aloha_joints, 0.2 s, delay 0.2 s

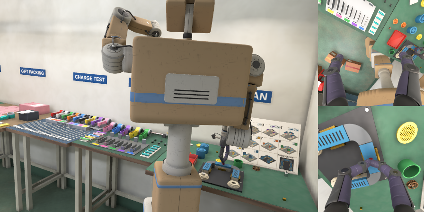R joints -15 -9 20 114 -24 -97 52, 228 -317 58, 0 0 -100, 64 -77 1, 0, tips 0 -6 143, 0 4 142. L joints 131 5 -113 84 -77 43 -104, 392 120 457, 0 0 -100, 0 -100 0, 126, tips 0 75 146, 0 -74 147. Torso joints 661. Base. Camera -856 207 558, 98 -12 -18, -11 -99 7
[2.291, 0.087, -1.967, 1.468, -1.341, 0.744, -1.821, 1.00, 0.000, 0.075, 0.146, 0.000, -0.074, 0.147, -0.261, -0.154, 0.355, 1.988, -0.413, -1.693, 0.903, 0.00, 0.000, -0.006, 0.143, 0.000, 0.004, 0.142, 0.661, 0.000, 0.000, 0.000]

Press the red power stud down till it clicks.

[2.295, 0.092, -1.961, 1.477, -1.343, 0.743, -1.816, 1.00, 0.000, 0.075, 0.146, 0.000, -0.074, 0.147, -0.233, -0.211, 0.470, 2.059, -0.394, -1.767, 0.763, 0.23, 0.000, -0.023, 0.146, 0.000, 0.023, 0.146, 0.661, 0.000, 0.000, 0.000]
